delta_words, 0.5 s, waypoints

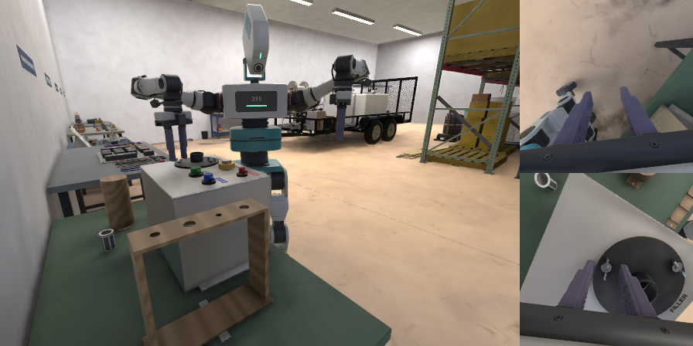R -310 192 888, 0 100 0, 54 0 84, 42. L 308 133 941, 0 100 0, -22 0 -98, 47. Base. Camera 522, 0 28 96, 100 2 0

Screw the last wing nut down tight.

R right 0 ccw 13 open 3 L right 0 B500500500
